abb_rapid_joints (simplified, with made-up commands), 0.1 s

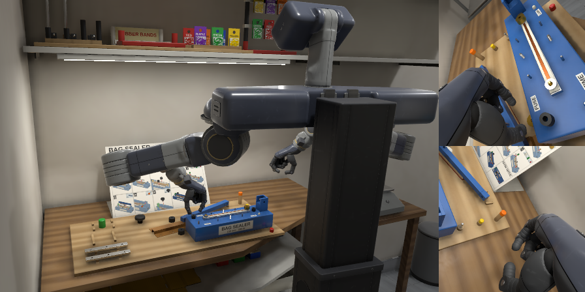R joints 56 75 -87 88 85 -56 -16, 543 -198 179, 0 0 -100, 71 71 0, 10, tips 17 30 107, 18 65 108, 7 44 74, -10 40 66, -22 39 60. L joints 56 71 -101 82 103 -51 -59, 497 182 81, 4 1 -100, -28 96 0, 19, tips 15 -22 124, 16 -68 125, 6 -43 74, -10 -40 66, -21 -39 59. Torso joints 647. Base. Camera -736 491 657, 92 -30 -25, -30 -95 3
T_ROB_R: MoveAbsJ [56.4,75.3,-87.2,88.5,84.8,-56.1,-16.3], v10, fine, tool0;
T_ROB_R: g_MoveTo 9.6;
T_ROB_R: Set_thumb [17.3,29.7,106.5];
T_ROB_R: Set_index [17.5,64.7,107.7];
T_ROB_R: Set_middle [6.5,43.9,73.9];
T_ROB_R: Set_ring [-9.8,40.2,65.7];
T_ROB_R: Set_little [-21.5,38.6,59.7];
T_ROB_L: MoveAbsJ [55.7,70.8,-101.3,81.7,102.7,-50.8,-58.6], v10, fine, tool0;
T_ROB_L: g_MoveTo 18.8;
T_ROB_L: Set_thumb [15.1,-21.9,124.1];
T_ROB_L: Set_index [15.6,-68.3,125.1];
T_ROB_L: Set_middle [6.0,-43.2,73.8];
T_ROB_L: Set_ring [-9.8,-39.9,65.9];
T_ROB_L: Set_little [-20.9,-38.6,59.2];
Set_torso [646.7];
Set_base [0.0,0.0,0.0];

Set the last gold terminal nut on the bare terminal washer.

T_ROB_R: MoveAbsJ [56.4,75.4,-87.2,88.6,84.9,-56.2,-16.2], v10, fine, tool0;
T_ROB_R: g_MoveTo 10.0;
T_ROB_R: Set_thumb [17.2,29.1,106.5];
T_ROB_R: Set_index [17.1,64.5,107.5];
T_ROB_R: Set_middle [6.5,43.9,74.1];
T_ROB_R: Set_ring [-9.9,40.2,65.5];
T_ROB_R: Set_little [-21.3,38.6,59.7];
T_ROB_L: MoveAbsJ [54.1,67.8,-100.6,76.6,104.2,-53.9,-68.8], v300, fine, tool0;
T_ROB_L: g_MoveTo 3.9;
T_ROB_L: Set_thumb [16.1,-36.9,121.1];
T_ROB_L: Set_index [16.6,-55.3,122.1];
T_ROB_L: Set_middle [6.0,-43.2,71.8];
T_ROB_L: Set_ring [-9.8,-40.9,63.9];
T_ROB_L: Set_little [-20.9,-39.6,57.2];
Set_base [0.0,0.1,0.0];
